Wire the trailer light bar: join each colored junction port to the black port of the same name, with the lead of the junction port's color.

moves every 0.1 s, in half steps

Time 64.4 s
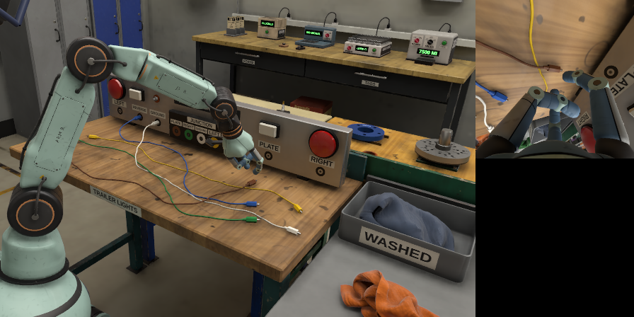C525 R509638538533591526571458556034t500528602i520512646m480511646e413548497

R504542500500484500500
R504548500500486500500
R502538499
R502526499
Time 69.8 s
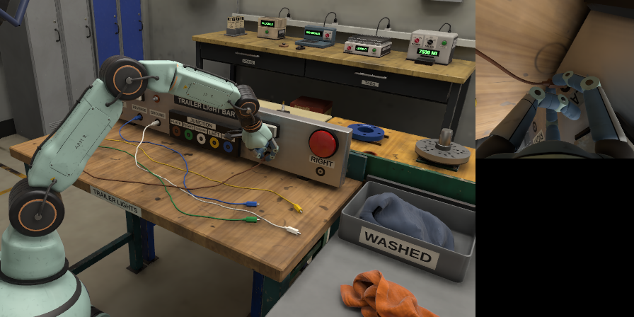C525 R524638565532586539556450566019t500528599i510499640m486499642e429561506

R505500507
hold
hold
hold
Rt500499500i507504499m494504499
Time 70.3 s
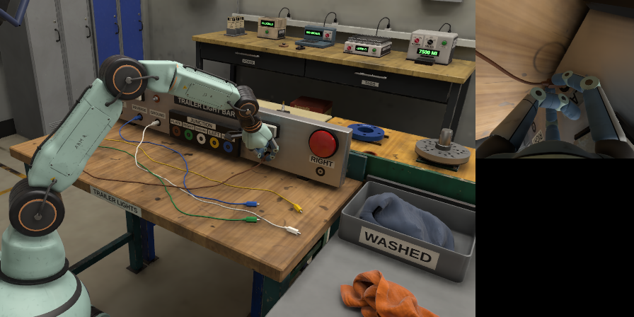C525 R524638566532586540555449566019t500528599i510498640m486499642e428560506

hold
Rm493504499
Rt500500501i509507503m492506501
Rt500501501i506508505m497507503
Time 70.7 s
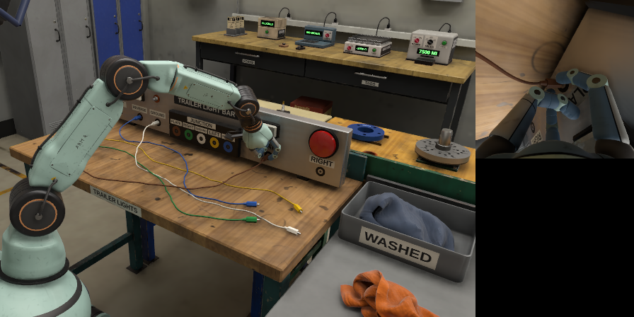C525 R525638566532586540555449566026t500527599i516501639m481503641e429561506

Rt500501502i501506504m502506504
Rt500501502i497504503m505503503
Ri496502503m504501503
Ri493502502m501501502
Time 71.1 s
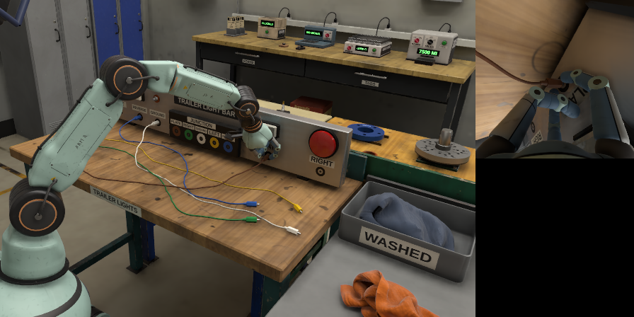C525 R524638566532586540555448566030t500529602i518508644m481509645e429561506

Ri493502501
Ri495504502
Ri501505503
Ri507505503
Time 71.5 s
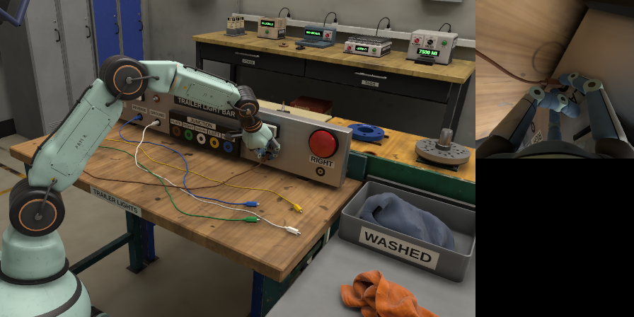C525 R524638566532586540555448566028t500529602i513510646m481510646e429560506

R501502497i503499500
R494506487502494499500i503498500
R489510479501490497500i503498500
R486510473501490497500i502500500
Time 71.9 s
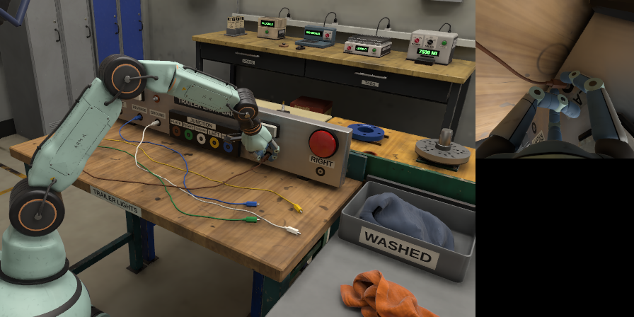C525 R523639564532585542552448568030t500529602i517509647m481510646e428559505

R487508475501490497500m501500500
R492506486i501502499
hold
hold
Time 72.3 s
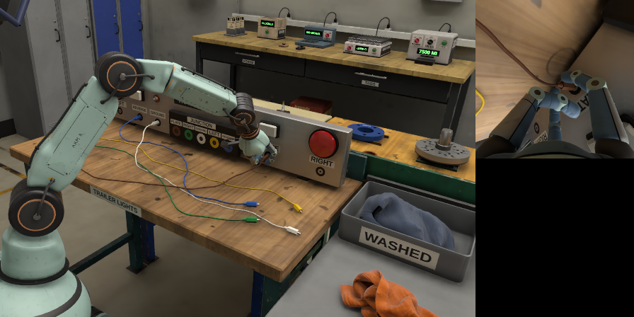C525 R521640561531585544548447570031t500529602i518510647m482510646e426558503

hold
Ri498499500m502499500
Ri496498499m504498499
hold
Ri496498498m504498498
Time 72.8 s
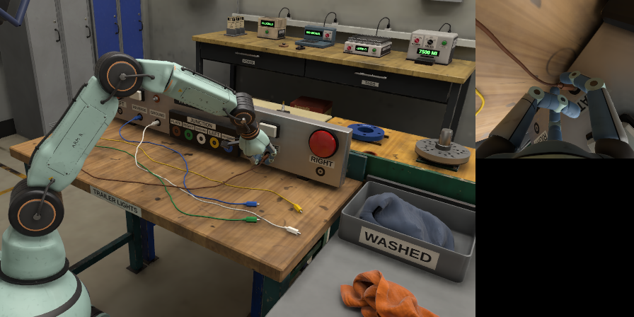C525 R521640561531585544548447570027t500529602i515509646m485508646e426558503

Ri497498498m503498498
Ri497498498m503498498
Ri497498498m503498498
Ri497498498m503498498
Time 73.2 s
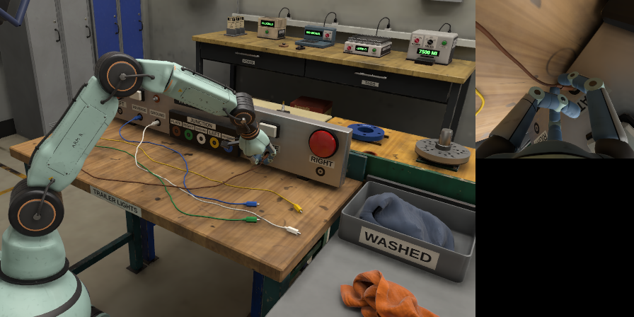C525 R521640561531585544548447570022t500529602i513507644m489506643e426558503

Ri497498498m503498498
Ri496499498m503498498
Rt500499501i496499498m503498498
Rt500498501i496499498m503498498
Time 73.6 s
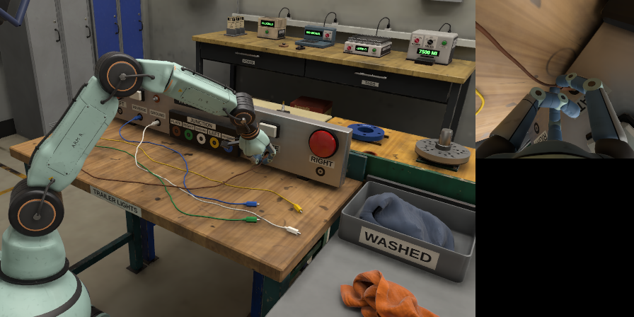C525 R521640561531585544548447570017t500528603i510505642m491505642e426558503

Ri496499498m503498498
R501498502t500499500m503498498
R502494504t500500499
R504494509t500501498m503499498
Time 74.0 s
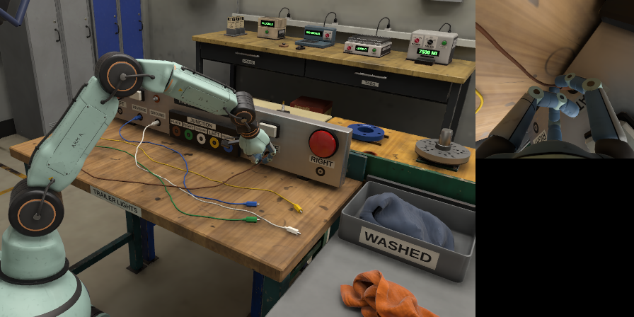C525 R522639561531585544548447570015t500527602i509503641m491503641e426558503

R507498512i498501499m504499498
R511500515t500501498
R513502519t500500499m502502500
R511502521t500499500
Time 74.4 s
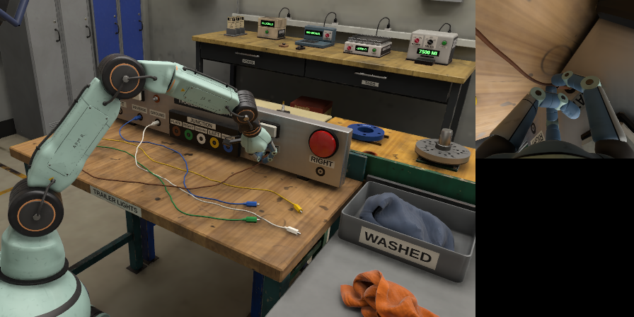C525 R523639563530585543548447570015t500528601i509497638m492497639e428559504

R512502523i498507502m501506501
R512502523i499505502m500506502
R513502525i499506502m503507502
R514504522
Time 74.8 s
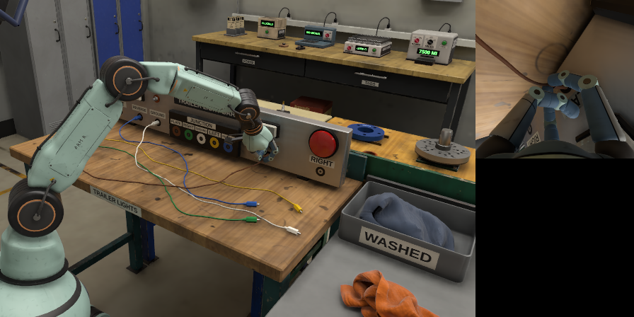C525 R524638565530585543548447570019t500527601i508491636m491491636e429561505

R511506519
hold
hold
R504506509t500502501
R498506501
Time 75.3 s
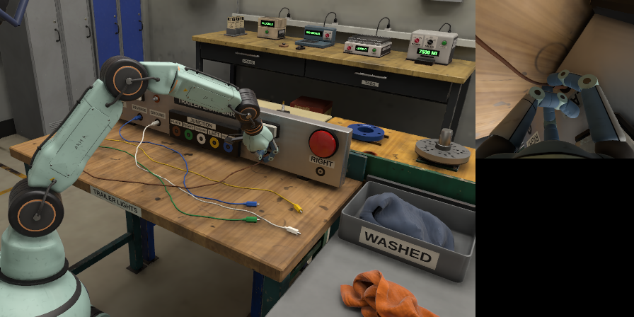C525 R524638565531585544548447570019t500527601i509491636m491491636e429561505

R496506495t500501498
R495506493
R497504497i498506501m504507501
Ri497503500m504504500
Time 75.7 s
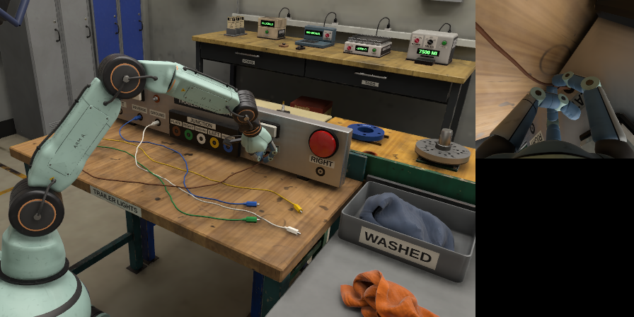C525 R523639563531585544548447570014t500528600i509499639m492499639e428559504

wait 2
Rt500500501i507504499m493504499
Rt500500502
Rt500500503
Rt500500502i506504499m493504500
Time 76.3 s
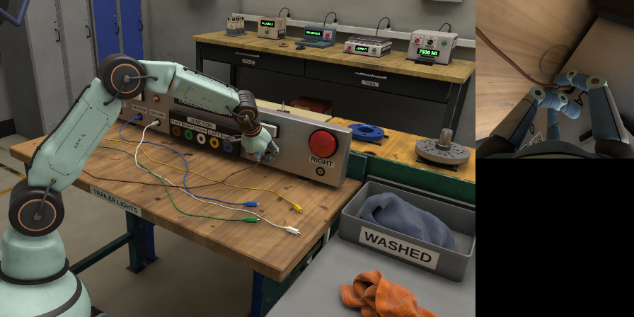C525 R523639564531585544548447570022t500528601i515502638m487502638e428559504

Rt500500498i510508504m490508504
Ri505507505m495507505
Ri499504504m500504504
Ri496502503m503502503
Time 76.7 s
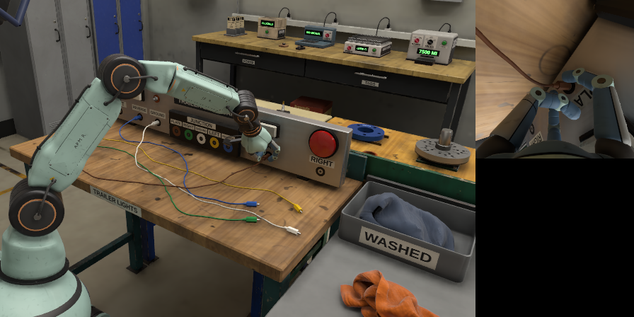C525 R523639564531585544548447570033t500528600i521509642m480509643e428559504

Ri498501503m501501503
Rt500500501i500502503m499502503
Rt500500502i501502503
hold
R498498496t500500502m500500501
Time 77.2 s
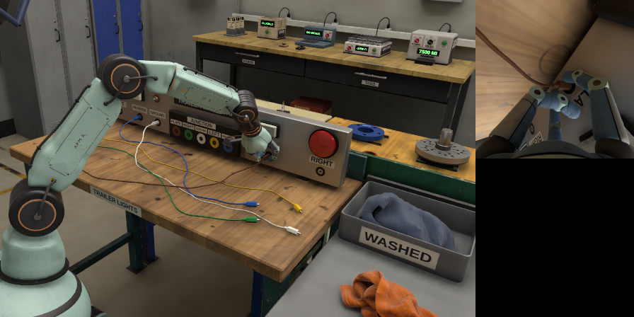C525 R523639564531585544548447570033t500528601i520512647m480511646e428559504

R493486488
R484472474501502502500
R476464451499510503500
R474464431497522503500
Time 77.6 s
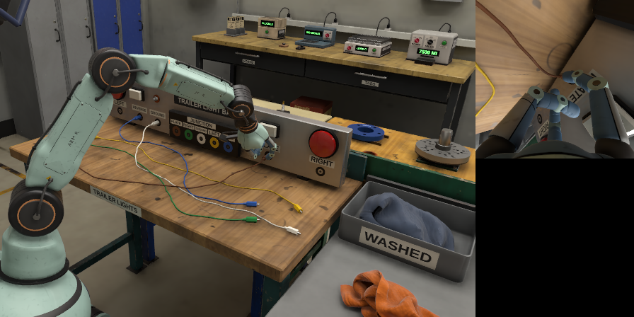C525 R519633556532585542552447567033t500528602i520512647m480511647e423555501

R474478411495538504500
R478494394495550504500
R479500387493554505500
R478500385494556507500
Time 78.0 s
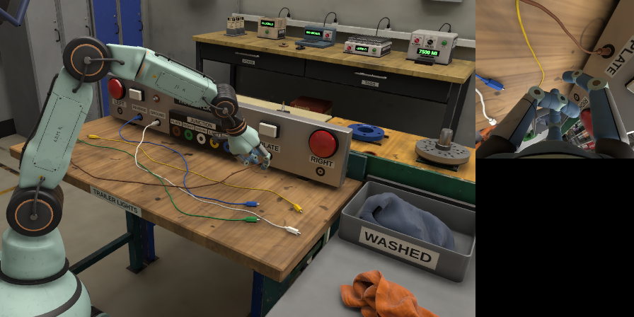C525 R514631532542587526575451545033t500528602i519512647m480511647e411548495

R478500385497558508500
R480502384497556508500
R480506384496552506500
R481512388496544506500
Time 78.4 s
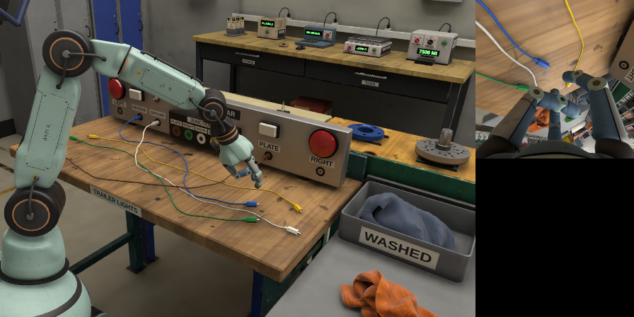C525 R510632507544589508588455513033t500528602i519512647m480511647e403544492

R483518402496532506500
R487520421497522503500
R490518441498514501500
R493514459498508501500
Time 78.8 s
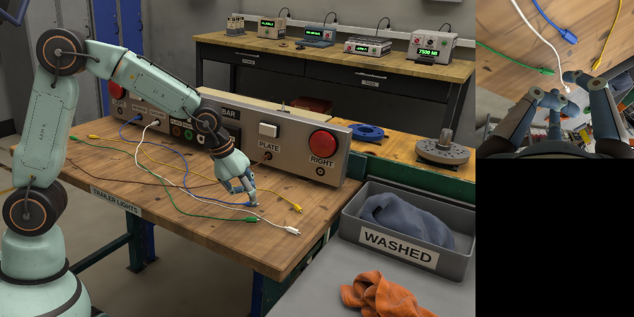C525 R507636492543590501590457501033t500528602i519512647m480511647e402543490

R497508479
hold
R500500500
hold
hold
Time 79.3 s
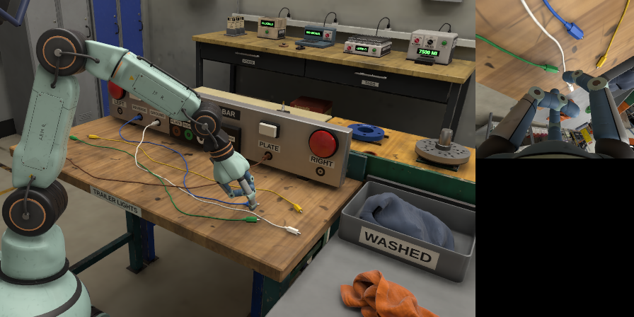C525 R507637489543590500590457500033t500528602i519512647m480511647e402543490

R497516499
R497534499
R497544499500498500500
R497546499
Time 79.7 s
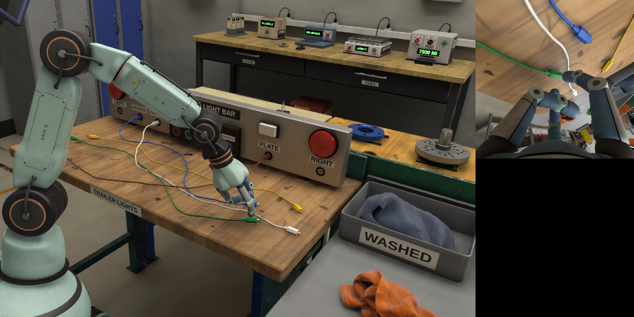C525 R507643489543590500590457500033t500528602i519512647m480511647e404544490

R497536499
R497520499
R500508500
hold
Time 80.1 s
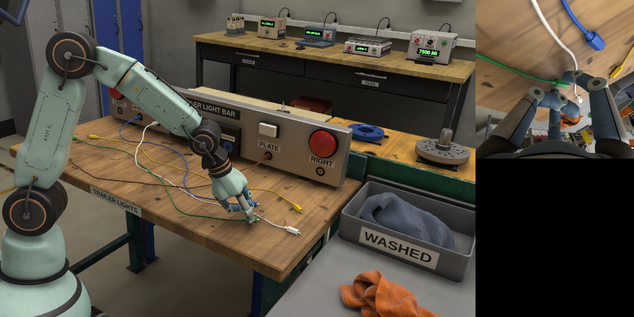C525 R506648489543590500590457500033t500528602i519512647m480511647e407545490

hold
hold
hold
hold
Rt500496513i492495500m507496501
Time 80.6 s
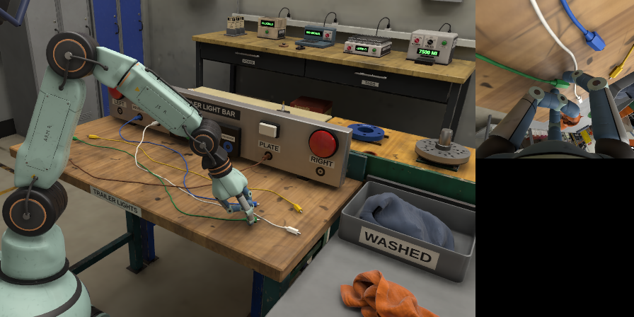C525 R506648489543590500590457500033t500528603i519512647m480511647e407545490

Rt500496512i486491493m514492493
Rt500496509i486491493m514492493
Rt500498503i486492492m514492492
Ri485494491m515494491
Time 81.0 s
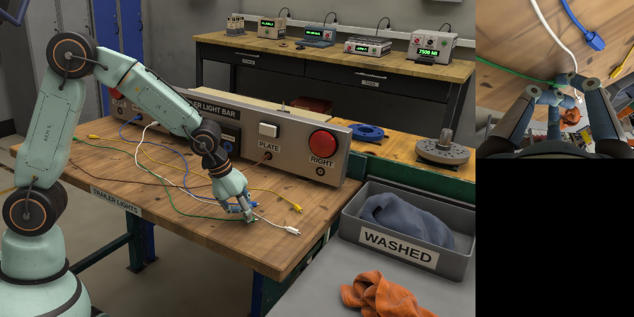C525 R506648489543590500590457500017t500524614i512503643m488504644e407545490

Ri484497491m516497491
Ri485498492
Rm515499492
Rt500500499
hold
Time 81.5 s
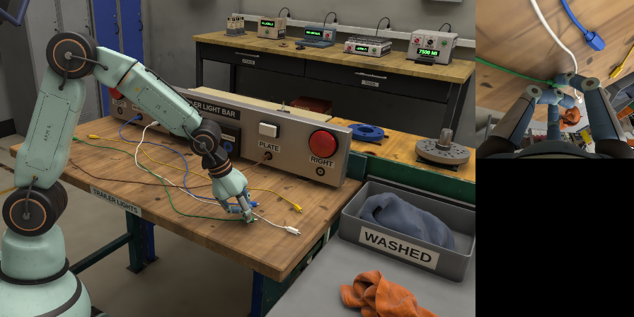C525 R506648489543590500590457500016t500524614i511502643m488503643e407545490

hold
hold
R500482500
R503462501500498500500
R512444508500494500500
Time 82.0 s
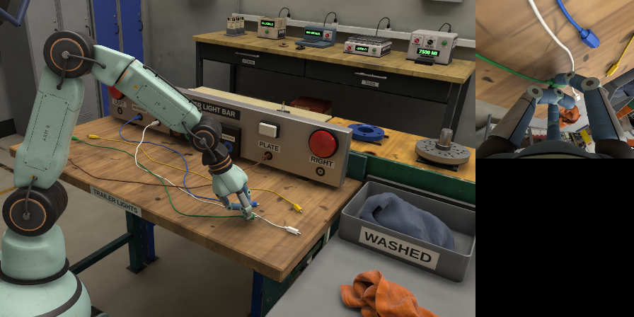C525 R507644489543590500590457501016t500524614i511502643m488503643e405544490

R530436519500486500500
R563448538502470499500
R590470555501456497500
R603484562500448496500
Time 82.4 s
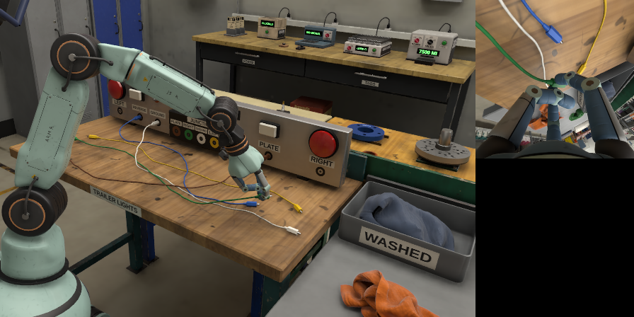C525 R519633497542590509588457520016t500524614i511502643m488503643e412546490

R604488563502446495500
R607488564505446496500
R608490566505446496500
R608492566504448494500
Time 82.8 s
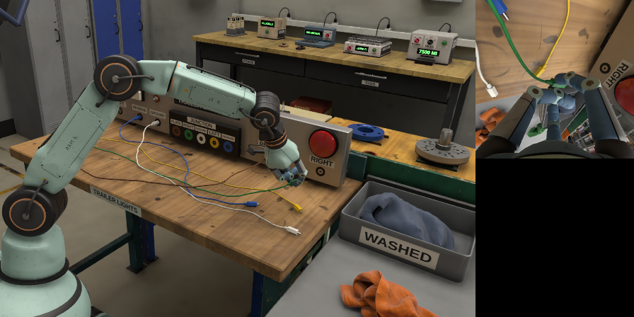C525 R541630512536589526573455552016t500524614i511502643m488503643e434559490

R601492565504452494500
R584494562505460496500
R564498555503472497500
R543500542503482497500
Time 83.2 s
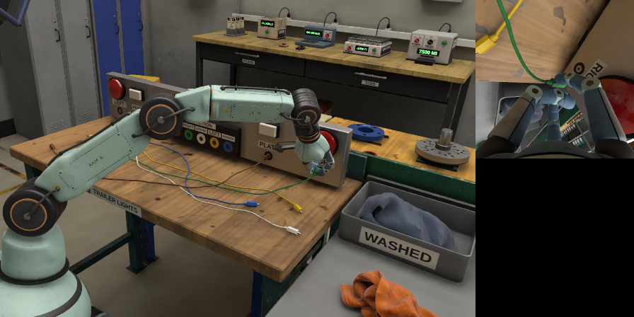C525 R558629524529588537555453569016t500524614i511502643m488503643e456582490

R526500530502490499500
R514500516502496499500
hold
hold
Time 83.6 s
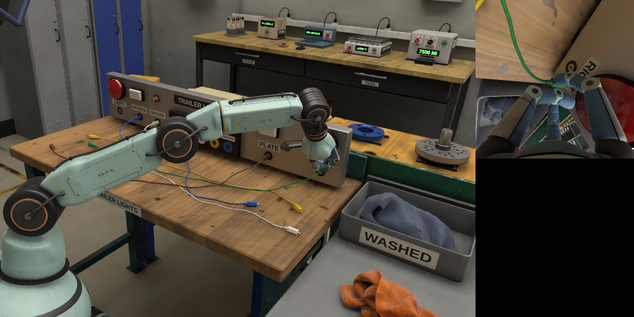C525 R563629529527588539550452572015t500524614i511502643m488503643e462594490

hold
hold
hold
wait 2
R497512508
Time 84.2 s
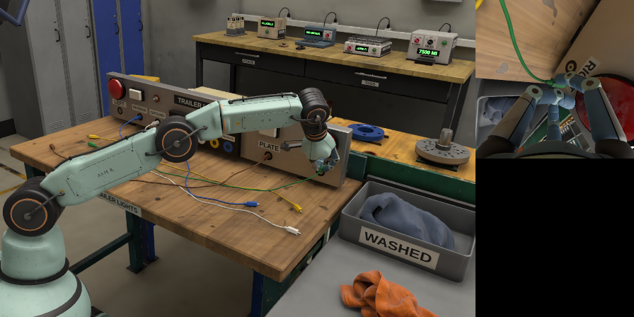C525 R563629529527588540550452572016t500524614i511502643m488503643e462593490

R494524516500502500500
R490532522
R488534523500502500500
R490528517
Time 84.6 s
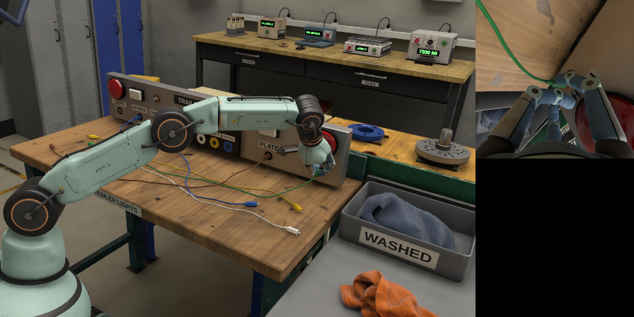C525 R561635533528588539551452571015t500524614i511502643m488503643e458588493

R496518511500502500500
R499510507
R501502506
R502500505
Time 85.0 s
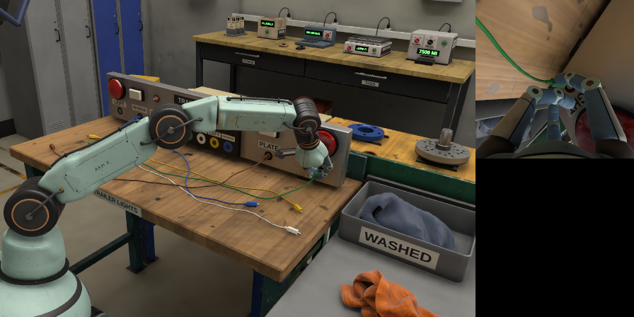C525 R560638535528588539552452571016t500524614i511502643m488503643e458587494

R504500505
R505500507
R505500507
R506500508505500496500
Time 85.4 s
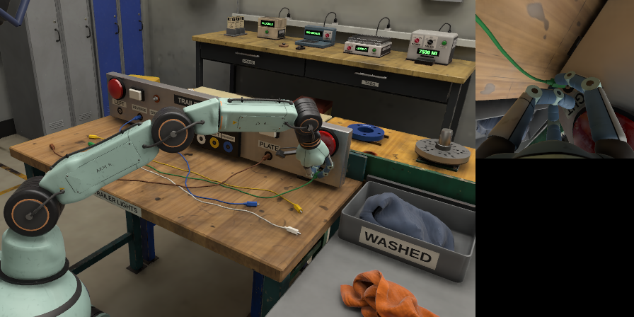C525 R561638537528588539552452571016t500524614i511502643m488503643e459589495

R506498508508500494500
R506496508508500494500
R506498508507500495500
hold
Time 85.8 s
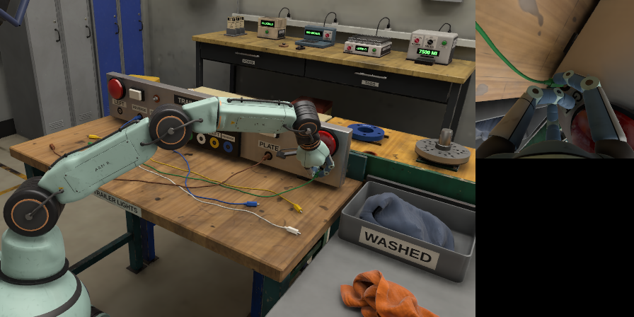C525 R562637538531585543550447568015t500524614i511499642m488501642e458587494

R502500505
R502500505
hold
hold
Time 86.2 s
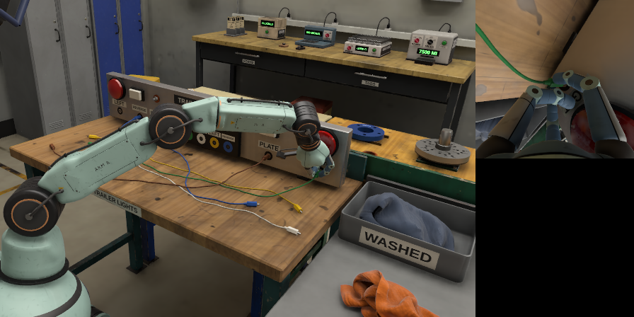C525 R563637538532584544550446568016t500524614i511499642m488500642e458587494

Rt500500499i507504499m493504499
hold
Rt500500501
Rt500500501i509507502m492506501
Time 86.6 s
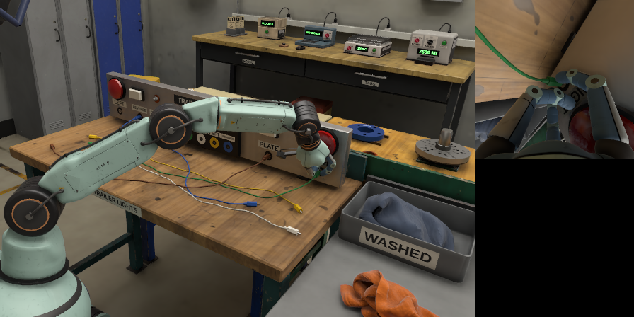C525 R563637539532584544549446568023t500524613i517502641m483503641e458587495

Rt500500497i505507504m496506503
Ri501506504m500505504
Ri497503503m504502503
Ri497502502m503501502
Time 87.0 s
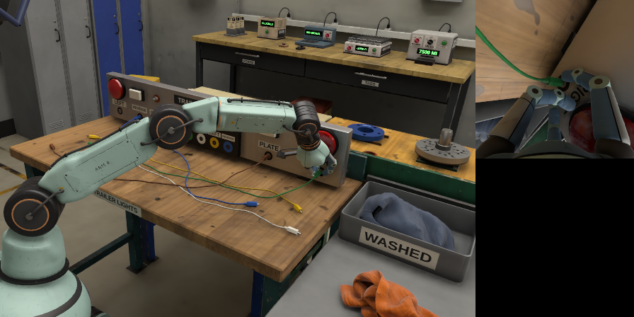C525 R563637539532584544549445568030t500524610i521509644m479509644e458587495

Ri498501502m501501502
Rt500500501m500501502
hold
Rt500500502
R499500498t500500499
R493506490t500500499
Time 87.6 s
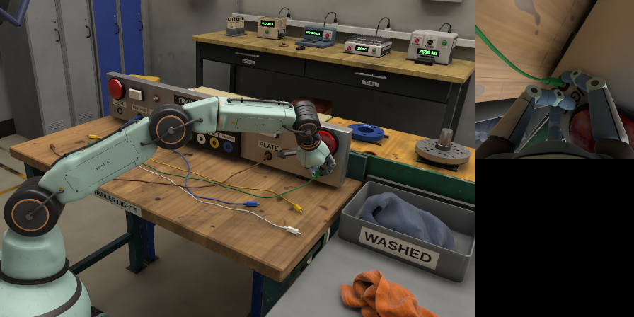C525 R563637539532584544549446568028t500524611i518510647m481510647e458587495

R486510482500498500500t500500501
R484512479
R485512480500496500500t500500503
R490508487t500500503
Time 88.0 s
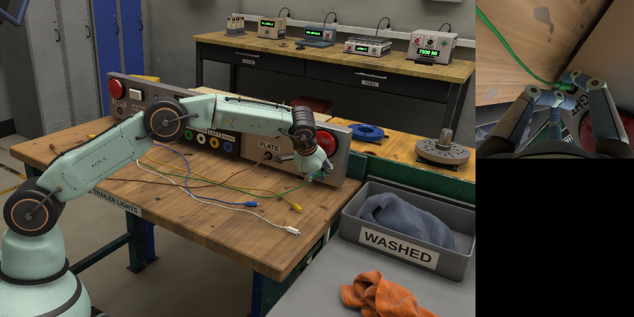C525 R560640535531584545548445568028t500524612i518510647m482510647e455581493

Rt500500502
Rt500500499
Rt500499500
Rt500500499i498500500m502499500
Ri496498499m504498499
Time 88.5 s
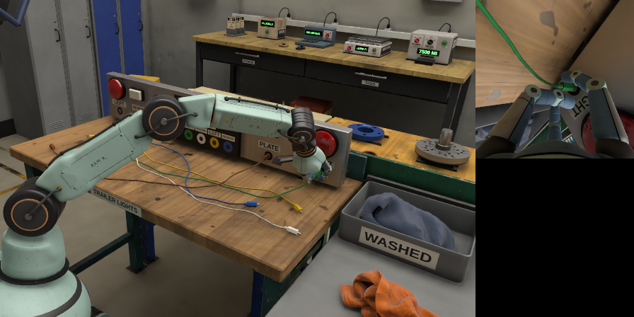C525 R559640534531584545548445569027t500524614i518510647m482510647e454581493

hold
Rt500500501i497498498m504498498
Ri497498498m504498498
Rt500500499i497498498
Rt500500499i497498498m503498498
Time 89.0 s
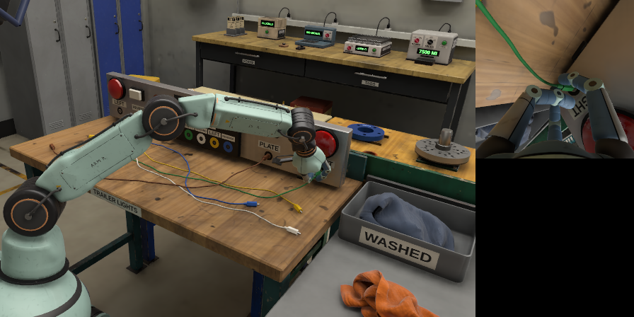C525 R559640534531584545548445569019t500524613i513507644m488507644e454581493

Ri497498498m503498498
Ri497498498m503498498
Rt500500501i497498498m503498498
Ri497498498m503498498
Rt500500501i497498498m503498498
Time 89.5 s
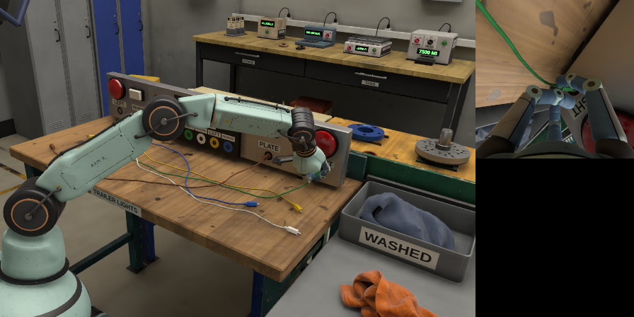C525 R559640534531584545548445569014t500524614i509505642m491505642e454581493

Rt500499500i497498498m503498498
R502498499t500499500i497498498m503498498
R504496500
R505494502t500500499i497499498m503499498
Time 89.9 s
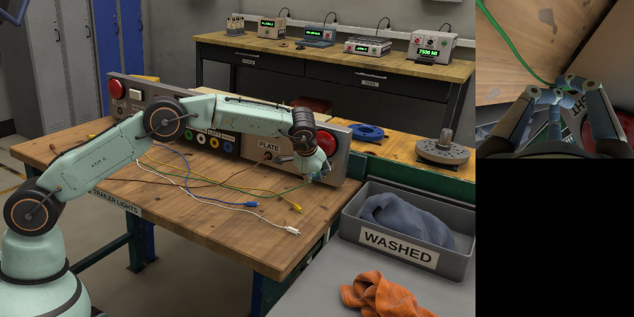C525 R560640534531584545548446569012t500523614i509504641m492503641e455582493

R506494508i496499498m504499498
R508498514t500499500i496500498
R510500518m504501498
R511500519t500499500i497503499m504502498
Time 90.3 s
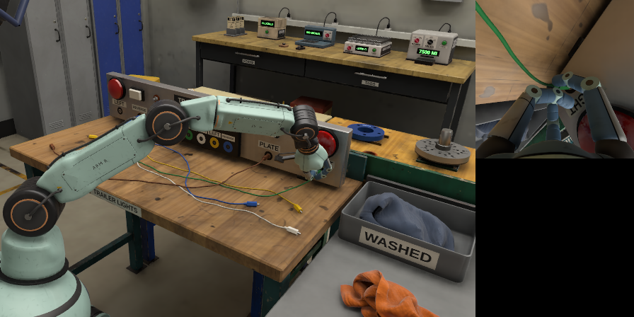C525 R561639536531584545548446569010t500522614i509498639m493498639e456584493

R511502521i498504501m502503500
R512504523t500501499
R513504525t500501499m501505502
R510502524t500501498i499508503m501506502
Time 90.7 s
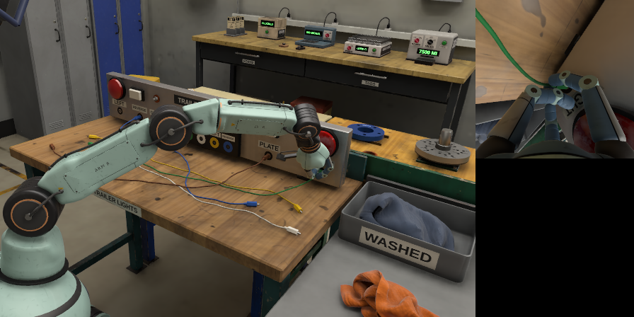C525 R562639538531584545548446569013t500523613i508493637m492494637e458587494

R508504523
hold
hold
hold
R502504510t500501498
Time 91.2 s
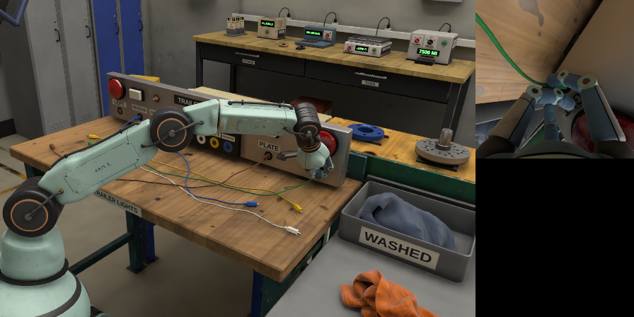C525 R563639538531584545548446569016t500523611i508491635m492491636e459588494

R499504503
R497504497t500500499
R496504495m502508502
R497502499t500500501i499507502m503505501
